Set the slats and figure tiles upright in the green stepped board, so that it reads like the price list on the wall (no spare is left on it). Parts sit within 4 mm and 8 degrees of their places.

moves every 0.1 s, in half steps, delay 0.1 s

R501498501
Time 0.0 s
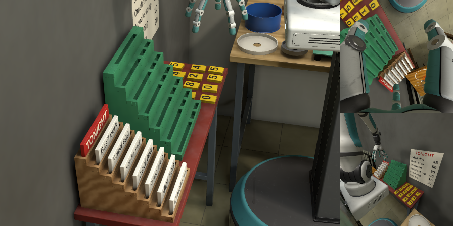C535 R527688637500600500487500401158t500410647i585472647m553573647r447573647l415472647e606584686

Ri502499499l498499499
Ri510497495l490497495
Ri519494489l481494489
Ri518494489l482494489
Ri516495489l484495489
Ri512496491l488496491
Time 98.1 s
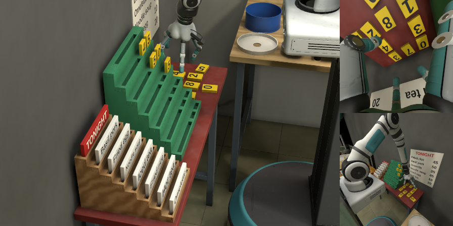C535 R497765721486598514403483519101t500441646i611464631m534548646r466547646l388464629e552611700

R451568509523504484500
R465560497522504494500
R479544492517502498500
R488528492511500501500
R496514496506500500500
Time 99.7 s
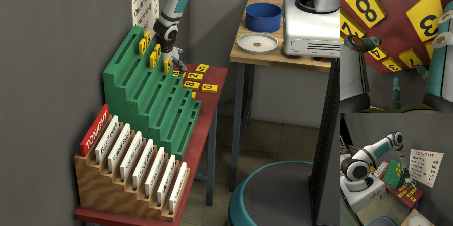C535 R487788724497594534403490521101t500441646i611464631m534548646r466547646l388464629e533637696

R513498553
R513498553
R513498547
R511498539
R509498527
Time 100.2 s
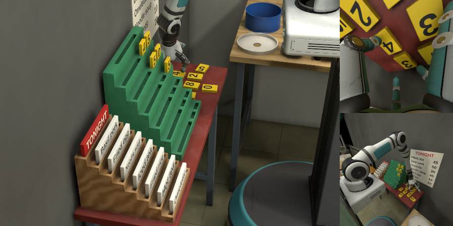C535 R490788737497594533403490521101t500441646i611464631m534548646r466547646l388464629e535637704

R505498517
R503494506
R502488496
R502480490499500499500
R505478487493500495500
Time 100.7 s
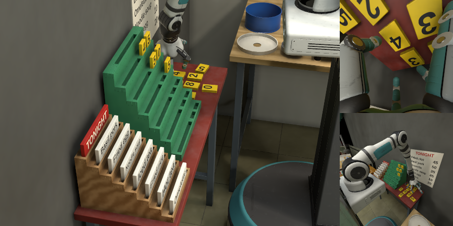C535 R490787741497594534403490521101t500441646i611464631m534548646r466547646l388464629e536636706

R512484478488502489500
R520494466484504485500
R524500452480504481500
R527500446474506477500
R527500446471506477500
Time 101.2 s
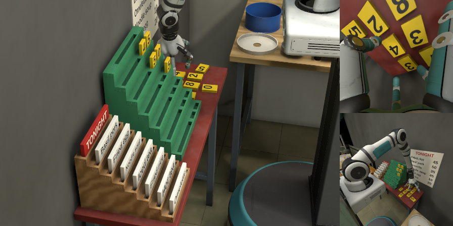C535 R494784732508597522403503523101t500441646i611464631m534548646r466547646l388464629e537634705

R525502450471504480500
R520502460474502483500
R517500471477502486500
R511500482482502489500
R506500492488502492500
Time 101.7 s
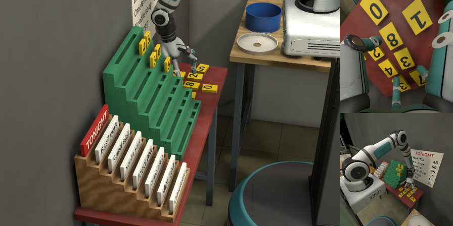C535 R500785719525597499406525523101t500441646i611464631m534548646r466547646l388464629e535637706

hold
hold
R501508501499510501500t500502500i502499498m499498500r501498500
R500518500499518501500t500505500m497495500r503496500
R499526501500516500500t500509500m495493500r505493500
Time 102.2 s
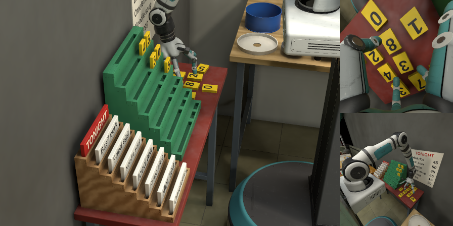C535 R501785718528596492408529525101t500441646i611464631m534547646r466547646l388464629e535639707

R499526501500512500500t500511500m494491500r506491500
R500520500500508500500t500511500m493491500r507490500
R500512500t500501500m499499500r501499500
R500508500t500501500i500500499m499499500r501499500l501500501
Rl502500502
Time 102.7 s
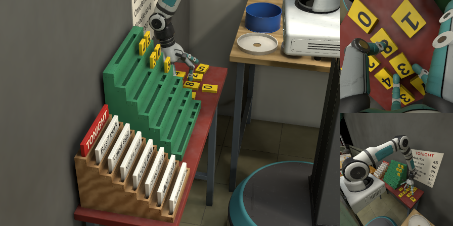C535 R500791718527596489411529534076t500454647i611464631m527537646r473537647l388464629e533644709

R501502501t500503500i500499500m499499500r501499500
Rt500502500i502499498l502501502
Rl502501502
Ri502500498r501500500
R504496499t500501500m498500500
R506492500
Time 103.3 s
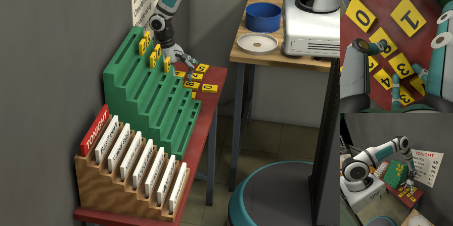C535 R499792718527596490410529534075t500455647i609464633m528537646r472536646l390464632e533645709

R506486500m499499500
R507484499
R509482498i503499497
R507484499
R506488497
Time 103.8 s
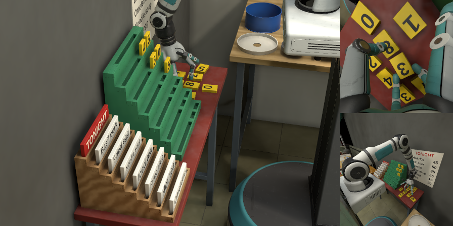C535 R501789718527596489411529534074t500456647i608465634m527536646r473537646l391465632e534642708

R504492499
hold
hold
hold
hold
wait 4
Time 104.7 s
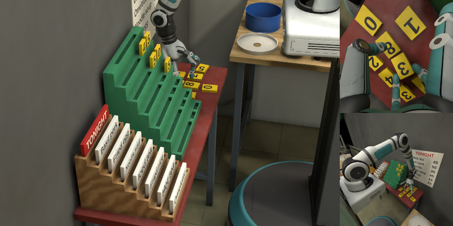C535 R501788717527596489411529534074t500456647i607465635m527536646r473537646l391465632e535640708

Rt500503499i503499497m498498500r503498500l502501501
Ri501499499m497497500r503497500l504501504
R503492500t500504499i499500500l506502505
R506482500499500501500i499500501m497497499r503497499l506502505
R511460503495500510500t500502500
R518442505491500517500i501500499m497498499
R526424498490498522500t500501500l502501501
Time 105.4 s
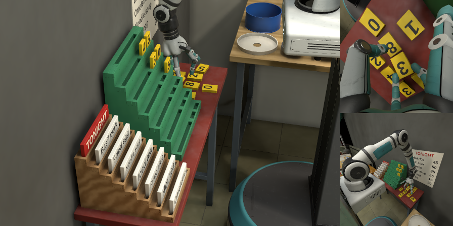C535 R503782718523597487409526533068t500460646i604466637m527533646r473534646l398467638e537635709

R530418486490498528500
R528418459491498529500i498501502l502500501
R523424436493498528500i496501503l503501502
R518432419496500528500i497501502
R514438412499500525500i500499500
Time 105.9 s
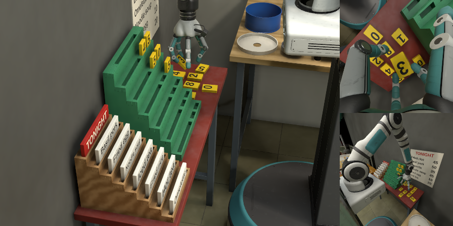C535 R508761707498598480405504531067t500461646i602467638m526533646r473533646l401468640e553611705

R511438411502500523500i500500499
R506440411506498522500i499500500
R500446411509498522500i499500500
R495454411512498522500i496501502
R483464410516498523500
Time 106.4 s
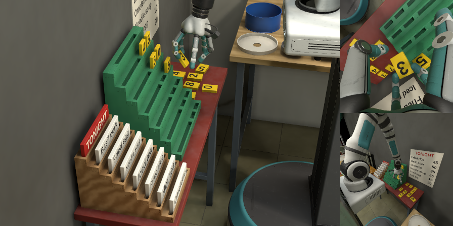C535 R509746683477596486406481529067t500461646i601467638m526533646r473533646l402468641e568596689

R473474411519498526500
R464484422520498528500i499501501
R462494437520500528500
R462506458517502525500
R467516479515502519500
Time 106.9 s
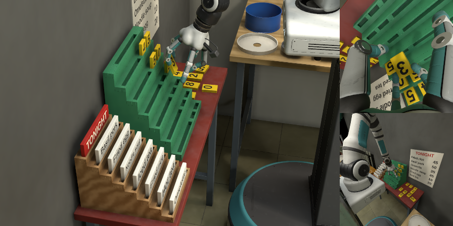C535 R500742663454589504414455523067t500461646i598468640m526533646r473533646l402468641e572594673

R475516496511502512500
R486514502508504506500r503499500
R494506503504502504500
R501502501
hold
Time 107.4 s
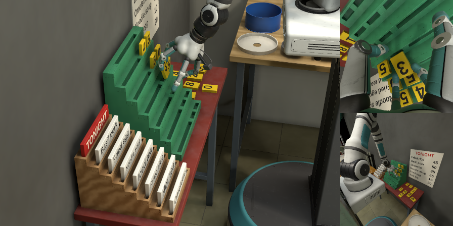C535 R494746662447584512418446520067t500461646i598468641m527533646r474533646l402468641e565599667

R503498503
hold
R498502504500500503500
R491510508501500507500
R490514507502500509500
R493514504
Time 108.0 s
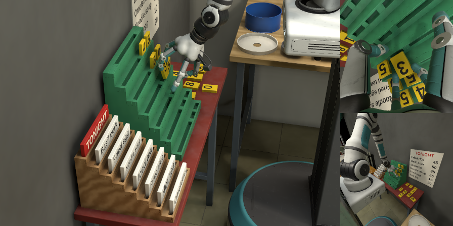C535 R493748663445582512420443520067t500461646i598468641m527533646r474533646l402468641e562601666

R494508503
R493502504
R493500504
R497502503
R508504500
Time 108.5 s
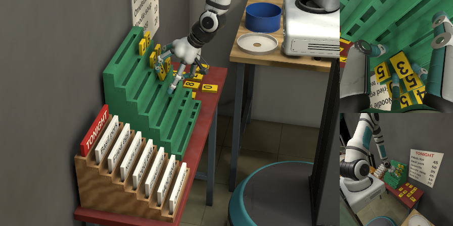C535 R491750663444582513421442520067t500461646i598468641m527533646r474533646l402468641e560603666

R519508497
R521510497
R516510499
R510510502
R507508502
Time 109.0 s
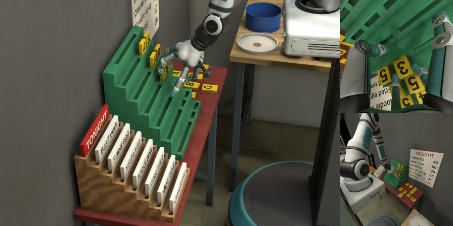C535 R494752662444582513421442520067t500461646i598468641m527533646r474533646l402468641e559604665

R504504502
hold
hold
hold
hold
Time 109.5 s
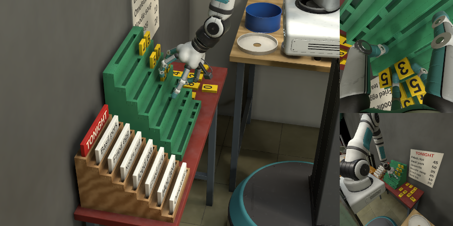C535 R494753662444582513421442520067t500461646i598468641m527533646r474533646l402468641e558605664

hold
hold
hold
hold
hold
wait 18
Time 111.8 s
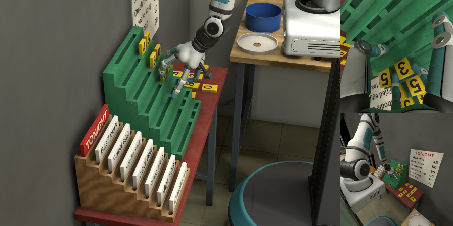C535 R494753662444582513421442520066t500461646i598468641m526533646r474533646l402468641e558605664

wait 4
Rt500502500m497498500r504498500
hold
hold
Rt500497501i512496491m498501501r502501500l488496491
hold
Ri512496491m497501500l488496490
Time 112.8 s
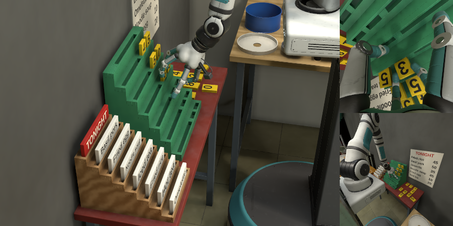C535 R494753662444582513421442520066t500461646i603467637m526533647r474533647l397467637e558605664

Ri507498494r503500500l493497494
R506500500t500497500m497502500r502502500
R514500498t500494500i502499498m499506499r500505499l498499498
R523498495t500491500m501509499r497509499
R529496493t500489500m504512499r495511499
